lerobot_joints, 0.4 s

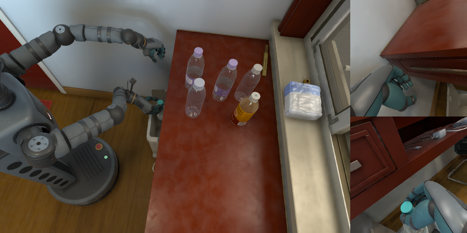R joints 72 -1 -124 60 -145 94 24, 571 -112 604, 84 -12 -53, -14 -99 0, 22, tips 15 24 125, 21 61 126, 5 61 126, -13 64 121, -28 56 109. L joints 96 8 -104 47 -103 49 -132, 667 32 761, 8 -9 -99, -100 3 -8, 20, tips 15 -29 125, 21 -64 126, 4 -64 125, -12 -65 122, -28 -67 109. Torso joints 505. Camera 258 -583 1609, 29 32 -90, 79 -62 3
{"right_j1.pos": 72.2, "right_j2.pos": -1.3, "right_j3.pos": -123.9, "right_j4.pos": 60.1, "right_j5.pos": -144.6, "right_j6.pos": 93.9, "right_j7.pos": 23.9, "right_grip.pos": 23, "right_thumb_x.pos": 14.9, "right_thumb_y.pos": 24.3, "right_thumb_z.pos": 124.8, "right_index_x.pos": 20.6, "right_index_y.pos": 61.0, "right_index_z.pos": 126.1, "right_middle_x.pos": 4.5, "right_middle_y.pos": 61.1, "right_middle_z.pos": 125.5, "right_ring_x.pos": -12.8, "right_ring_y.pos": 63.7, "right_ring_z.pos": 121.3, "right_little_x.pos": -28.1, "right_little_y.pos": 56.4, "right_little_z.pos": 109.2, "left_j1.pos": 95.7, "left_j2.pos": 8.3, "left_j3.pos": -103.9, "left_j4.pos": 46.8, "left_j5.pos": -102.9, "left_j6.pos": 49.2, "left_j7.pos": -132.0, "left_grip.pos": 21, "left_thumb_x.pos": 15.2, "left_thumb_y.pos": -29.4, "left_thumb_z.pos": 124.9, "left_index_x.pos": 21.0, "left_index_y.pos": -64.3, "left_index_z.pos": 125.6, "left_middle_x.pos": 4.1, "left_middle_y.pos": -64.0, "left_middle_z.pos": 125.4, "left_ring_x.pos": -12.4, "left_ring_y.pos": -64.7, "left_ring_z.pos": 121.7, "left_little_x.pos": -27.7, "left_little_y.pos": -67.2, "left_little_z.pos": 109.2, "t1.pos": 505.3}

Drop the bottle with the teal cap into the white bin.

{"right_j1.pos": 71.8, "right_j2.pos": -1.2, "right_j3.pos": -123.9, "right_j4.pos": 58.5, "right_j5.pos": -144.6, "right_j6.pos": 92.8, "right_j7.pos": 23.4, "right_grip.pos": 7, "right_thumb_x.pos": 16.6, "right_thumb_y.pos": 44.2, "right_thumb_z.pos": 119.8, "right_index_x.pos": 20.0, "right_index_y.pos": 48.6, "right_index_z.pos": 122.0, "right_middle_x.pos": 4.7, "right_middle_y.pos": 54.2, "right_middle_z.pos": 122.6, "right_ring_x.pos": -12.6, "right_ring_y.pos": 62.0, "right_ring_z.pos": 120.5, "right_little_x.pos": -28.0, "right_little_y.pos": 57.2, "right_little_z.pos": 109.2, "left_j1.pos": 95.7, "left_j2.pos": 8.3, "left_j3.pos": -103.9, "left_j4.pos": 46.8, "left_j5.pos": -102.9, "left_j6.pos": 49.2, "left_j7.pos": -132.0, "left_grip.pos": 20, "left_thumb_x.pos": 15.3, "left_thumb_y.pos": -29.4, "left_thumb_z.pos": 125.0, "left_index_x.pos": 20.9, "left_index_y.pos": -64.0, "left_index_z.pos": 125.2, "left_middle_x.pos": 4.1, "left_middle_y.pos": -63.6, "left_middle_z.pos": 125.0, "left_ring_x.pos": -12.4, "left_ring_y.pos": -65.3, "left_ring_z.pos": 121.7, "left_little_x.pos": -27.6, "left_little_y.pos": -67.6, "left_little_z.pos": 109.2, "t1.pos": 505.4}
